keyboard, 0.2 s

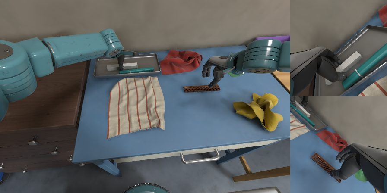R 257 408 378, -1 100 2, -10 -2 99, 40, tips 15 19 125, 21 74 125, 4 74 125. L -116 457 519, 0 100 3, 12 3 -99, 32, tips 15 -23 124, 21 -70 126, 4 -70 125. Base. Head -6 54. Camera 1260, 0 81 58, 100 0 0

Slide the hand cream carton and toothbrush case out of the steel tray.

L> x10 thumb 0 -5 0 index 0 6 0 middle 0 5 0
